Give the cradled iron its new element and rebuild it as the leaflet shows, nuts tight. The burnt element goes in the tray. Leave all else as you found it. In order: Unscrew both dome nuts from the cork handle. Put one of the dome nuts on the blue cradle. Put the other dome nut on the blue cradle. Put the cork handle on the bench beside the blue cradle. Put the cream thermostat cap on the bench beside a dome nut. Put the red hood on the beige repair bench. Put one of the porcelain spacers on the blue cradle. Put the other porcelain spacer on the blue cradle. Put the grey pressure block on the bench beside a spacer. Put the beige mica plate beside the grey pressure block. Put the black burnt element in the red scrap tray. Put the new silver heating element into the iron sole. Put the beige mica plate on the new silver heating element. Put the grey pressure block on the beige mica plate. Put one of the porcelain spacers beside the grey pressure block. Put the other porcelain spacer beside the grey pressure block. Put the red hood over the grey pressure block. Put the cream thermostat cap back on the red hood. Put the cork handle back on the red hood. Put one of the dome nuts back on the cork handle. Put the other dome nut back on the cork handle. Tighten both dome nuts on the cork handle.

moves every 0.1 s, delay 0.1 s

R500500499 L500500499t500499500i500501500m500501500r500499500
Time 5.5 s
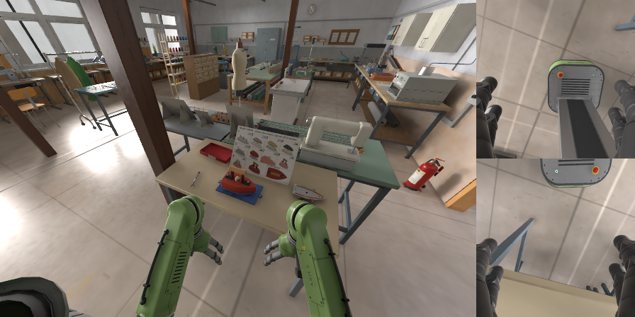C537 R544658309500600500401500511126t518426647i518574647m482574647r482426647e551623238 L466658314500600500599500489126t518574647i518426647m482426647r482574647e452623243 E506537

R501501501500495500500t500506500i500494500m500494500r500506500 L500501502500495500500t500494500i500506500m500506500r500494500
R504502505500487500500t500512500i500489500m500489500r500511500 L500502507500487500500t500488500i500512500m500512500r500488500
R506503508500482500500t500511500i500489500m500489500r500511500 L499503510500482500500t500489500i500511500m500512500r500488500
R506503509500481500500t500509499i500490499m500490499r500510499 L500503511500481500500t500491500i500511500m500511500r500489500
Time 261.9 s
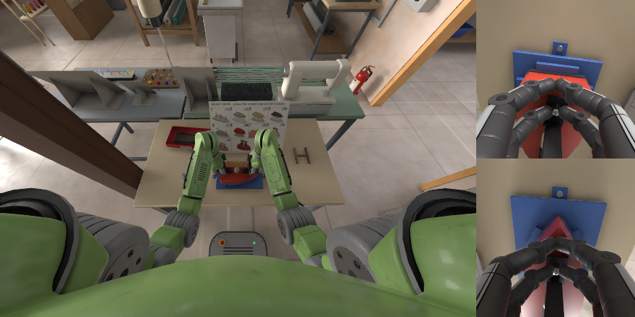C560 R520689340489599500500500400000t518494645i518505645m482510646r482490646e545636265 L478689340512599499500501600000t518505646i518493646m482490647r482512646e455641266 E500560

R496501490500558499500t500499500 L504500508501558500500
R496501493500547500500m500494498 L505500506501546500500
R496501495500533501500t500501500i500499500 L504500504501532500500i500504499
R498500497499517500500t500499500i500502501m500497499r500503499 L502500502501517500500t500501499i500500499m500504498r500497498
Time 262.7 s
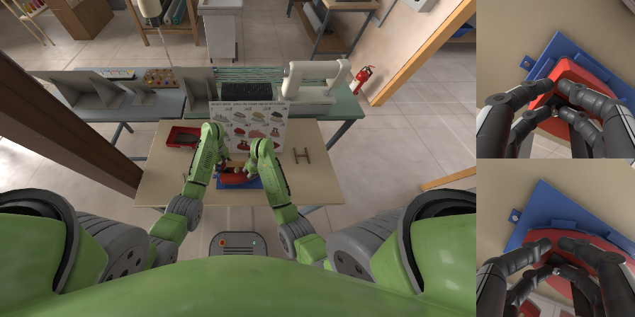C560 R519689336493599509417500444008t518487646i518512646m482513646r482488646e546641258 L480689344507599490582500557007t518511646i518489646m482488646r482513646e458635275 E500560

R505498505500452500500r500496500 L495498492500452501500m500497500
R505498507500442500500e499488515 L495499490500442500500m500499500r500501500
R503498509500440500500t500501500i500499500r500499500 L497499489500440500500
R501499509501440500500m500499500r500501500 L499500489500440500500m500501500
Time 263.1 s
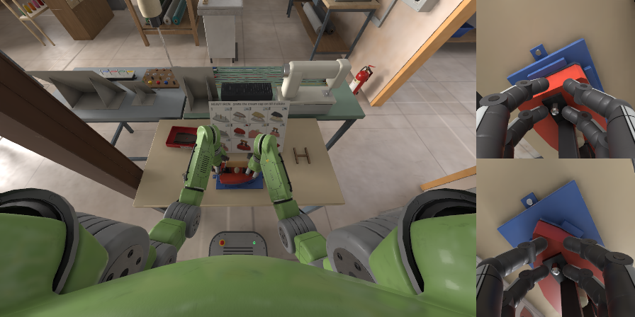C560 R520689338490599503463499407017t518484646i518516646m482516646r482484646e546638262 L478688341511599495537500593015t518515647i518485647m482484647r482516647e456639269 E500560

R499499509501439500500m500499500 L501500489500440500500
R497499508500439500500 L503500490500440500500
R495499508500442500500 L505500491500442500500
R495500506501454501500 L505501493500453500500
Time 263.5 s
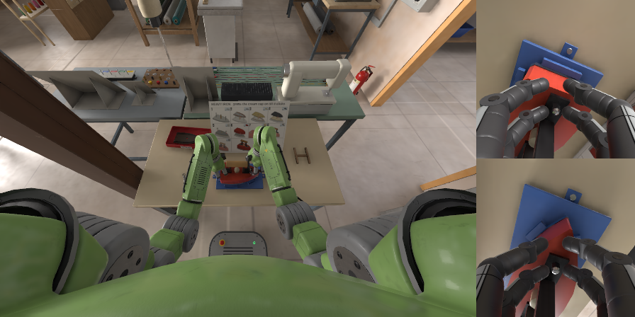C560 R520688342491599494549499413015t518485646i518515646m482516646r482484646e544632271 L479688337510599506451500587015t518515647i518485647m482485647r482516646e455643260 E500560

R496501503501468501500 L504501495500468500500
R498501500501484500500 L502501497499483500500
hold
R500500499500499500500
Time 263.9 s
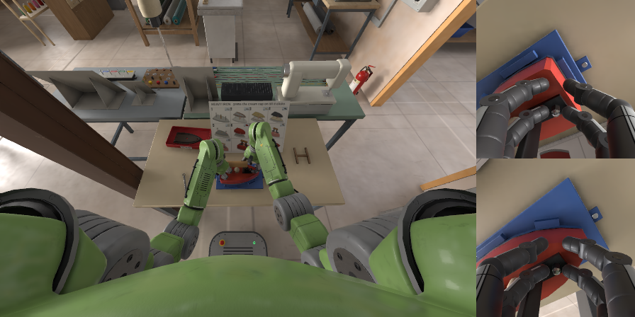C560 R518689344494599490585500447014t518485646i518515646m482515646r482484646e542629275 L480689336506599510415500553015t518515647i518485647m482485646r482516646e455645257 E500560

hold
Rr500500501
Rt500502500i500498500m500498500r500502500 Lt500497500i500503500m500502500r500498500
Rt500504500i500496500m500496500r500504500 Lt500495500i500505500m500505500r500496500
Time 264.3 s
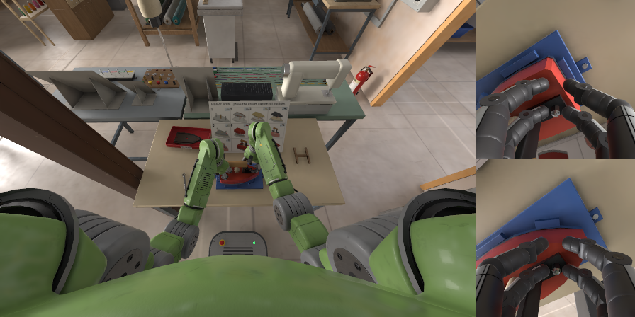C560 R518689344494599490585500448014t518485646i518515646m482515646r482485646e542629275 L480689336506599510415500552015t518515647i518485647m482485646r482516646e455645258 E500560

Rt500504500i500496500m500496500r500505500 Lt500495500i500505500
Rt500504500i500496500m500495500 Lt500495500i500505500m500505500r500495500
Rt500504500i500496500m500501500r500505500 Lt500495500i500505500m500505500r500495500
Rt500504500i500496500m500501500r500506500 Lt500495500i500505500m500505500r500501500
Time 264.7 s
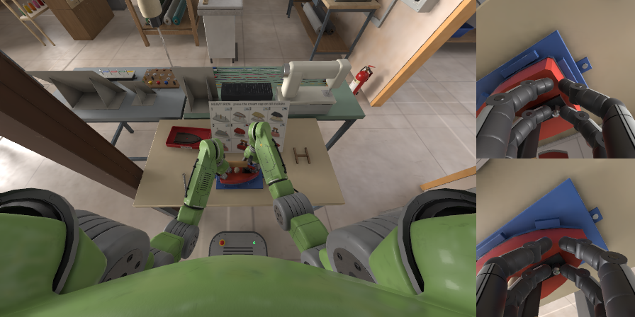C560 R518689344494599490585500448005t518490646i518511646m482513647r482487647e542629275 L480689336506599510415500552003t518509647i518490647m482488647r482512647e455645258 E500560

R500501499t500504501i500495501r500506500 Lt500499499i500502499m500502499r500498499
Rt500504500i500495500r500501499 Lt500492496i500512494m500514494r500486494
R501501498500504500500t500502499i500496498m500494498r500506498 L500501500500504500500t500481489i500527483m500529483r500470484
R504501495500525499500t500512493i500482489m500479490r500521489 L497500503500525500500t500478486i500531479m500534479r500466479
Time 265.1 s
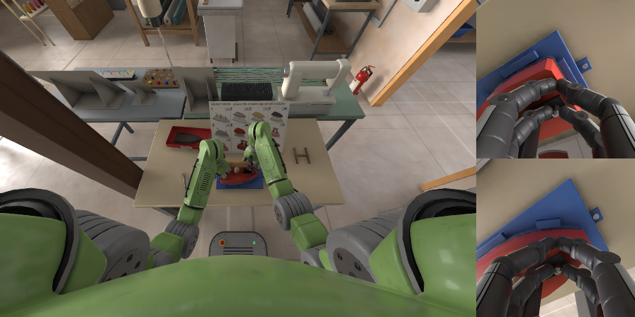C560 R518689344494599490585500447000t518494647i518507647m482514647r482489647e542629275 L480689336506599510415500553000t518506646i518494646m482490646r482511646e455645258 E500560

R507501492500547499500t500507496i500489494m500487495r500514495 L495500506500547500500t500485492i500522487m500524487r500475487
R507501491500558500500t500501499i500498499m500495499r500505498 L495500508500557500500t500493496i500512494m500515493r500485493
R505501490500561500500m500496499 L497500509501560500500t500501499i500501499m500505498r500495498
R503501489500561500500t500501499 L499500509501561500500t500502500i500500499m500504499r500496499
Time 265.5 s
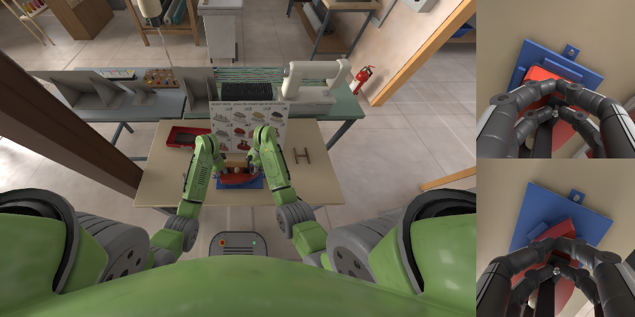C560 R520689341489599496532500405000t518494646i518506646m482513647r482490647e544633270 L478689338511599503467501594000t518505645i518494645m482490646r482510646e455643262 E500560

R500501488500560500500r500506498 L501500510500561500500
R497501489499560500500 L503500509500561500500
R495501490499558500500 L505500508501558500500t500494497i500509496m500513495r500488495
R495501492499547500500 L505500505501547500500t500482489i500525485m500530483r500471483
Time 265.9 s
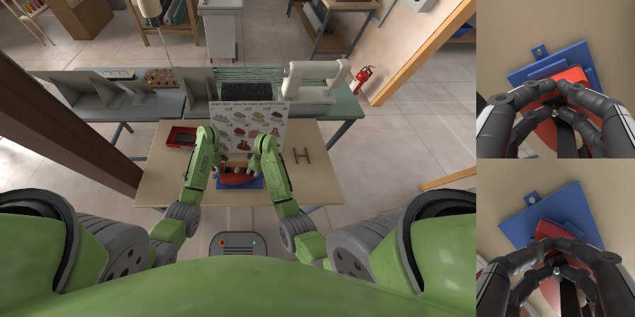C560 R520689338490599506447500415000t518493646i518506646m482513647r482490647e546638261 L479689342510599493553501585000t518507646i518493645m482489647r482511646e456638271 E500560

R496501494500533500500 L504500503501533500500t500477486i500531479m500537477r500464477
R498501496500518500500t500499500i500500499m500497499r500503499 L503500501501517500500t500486491i500521486m500527484r500473484
R499500497499506500500t500495500i500505500m500500499r500499499 Lt500501498i500502498m500509495r500491495
R500500498499500500500t500492501i500509501m500503500r500495500 L500499499t500512502i500487503m500496500r500504500
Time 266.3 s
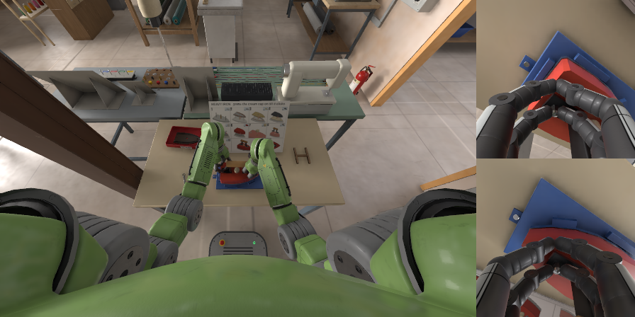C560 R519689336494599510417500444000t518492646i518507646m482513647r482489647e546640258 L480689344507599490583500556000t518506644i518496644m482490646r482510646e458635275 E500560

R500500500499495500500 L499498498500495500500t500513502i500485504m500494501r500506501
R503499502500474500500m500503501r500496501 L497498496500474500500t500509502i500488503m500494501r500506501
R505498505500452500500r500496501 L495498493500452500500t500503501i500495501
R505498507500442500500m500501500r500498500 L495499490500442500500i500499500m500499500r500501500
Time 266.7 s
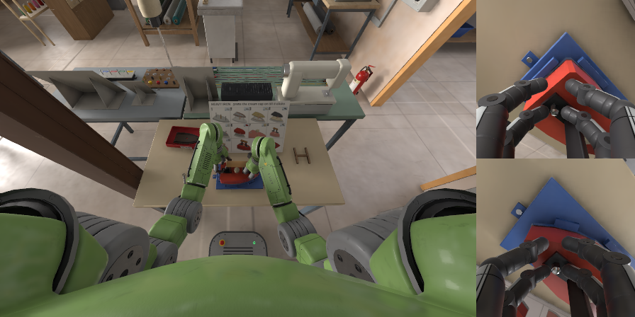C560 R519689336491599507435500424014t518485647i518515647m482515647r482485646e546640259 L479689343509599492565500576020t518518646i518482647m482484647r482516646e457636274 E500560

R503499509500440500500 L496499489500440500500t500499500i500501500
R501499510501440500500 L498500489500439500500t500499500m500501500r500499500
R499499509501439500500r500501500 L501500489500439500500t500499500
R497499508501439500500e494483521 L504500490499440500500i500501500
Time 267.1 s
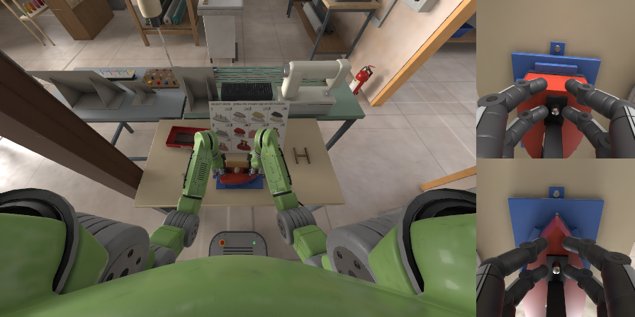C560 R520689340489599497517499401014t518485647i518515647m482516647r482484646e545636266 L478688339512599502482500598018t518517646i518483647m482484647r482516646e455642265 E500560

R496499507500442500500 L505500491499443500500t500499500
R495500505500454500500 L505501493500454500500
R496501503501469501500 L504502495500468500500t500499500i500501500
R498501501501484501500 L502501498500483500500
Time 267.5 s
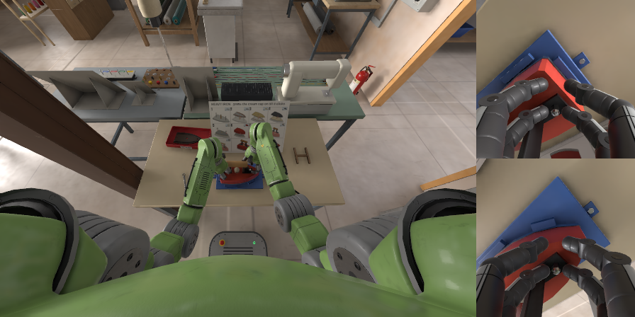C560 R519689343494599490580499440014t518485647i518515647m482516646r482485646e542629274 L480689336507599510420500560017t518516646i518484647m482484647r482516646e455644258 E500560

Rr500499500
R500500498500499500500
hold
Rr500499501
R500500499500503500500
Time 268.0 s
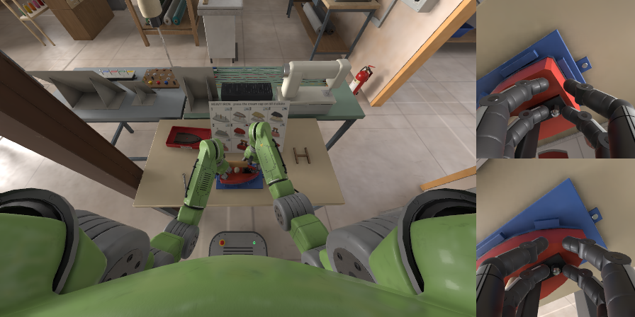C560 R518689344494599490585500448014t518485647i518515647m482516646r482485646e542629275 L480689336506599510415500552016t518516646i518484647m482485646r482516646e455645258 E500560

R502499497500517500500 L500499500
R504498495500532499500 L500498500
R505499494500539499500 L501499499
R504501495500537500500t500504500i500497500m500498500r500503500 L501501499t500498500i500503500m500503500r500498500
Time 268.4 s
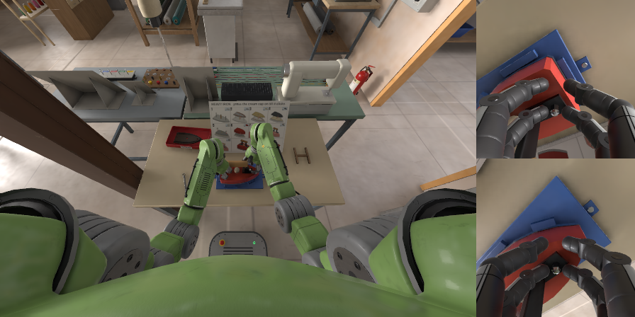C560 R519689343492599492570499429014t518485647i518515647m482516646r482484647e543630273 L480689336506599510415500553016t518516646i518484647m482484647r482516646e455645258 E500560

R502502496500523500500t500506500i500494500m500496501r500506500 Lt500496500i500505500m500505500r500495500
R501501498t500506500m500495500r500506500 Li500505500
R500501499500501500500t500506500i500494500m500495500r500506500 Lt500496500i500505500m500505500r500495500
Rt500506500i500494500m500494500r500501500 Lt500496501i500505500m500506500r500501500
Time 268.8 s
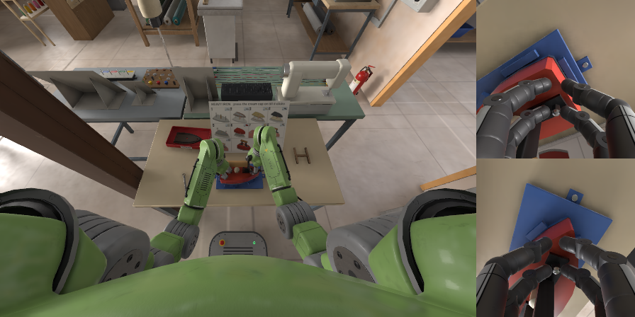C560 R520689342490599495541500409005t518490647i518511647m482513647r482488647e544633270 L480689336506599510415500553008t518512646i518488647m482487647r482513647e455645258 E500560

Rt500503499i500497499m500498499r500502499 Lt500496501i500505500m500506500r500501500
Rt500507496i500488494m500486494r500514494 Lt500496501i500505500m500501500
Rt500511494i500483491m500481491r500520491 Lt500499499i500502499m500503499r500497499
R500501499500502499500t500503498i500494497m500492497r500509497 L499501501500504500500t500491495i500512493m500515493r500485494
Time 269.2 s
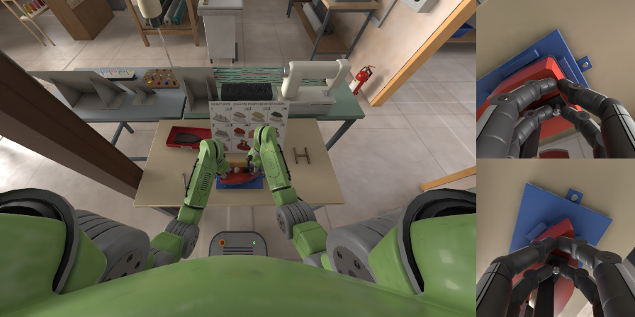C560 R520689342490599495540500409000t518494646i518507646m482511647r482489647e544633270 L480689336506599510415500553000t518508647i518493647m482489647r482514647e455645258 E500560

R501501496500517499500t500501499i500497499m500495498r500506498 L496501503500524500500t500481489i500527483m500530483r500470484
R502501493500533500500t500501499i500498499 L494501505500547500500t500478486i500531479m500535478r500466479
R501501492500541500500 L494500507500558500500t500485492i500522487m500526486r500476487
R500501492500543500500t500502499 L496500509500560501500t500493496i500512494m500516493r500485494
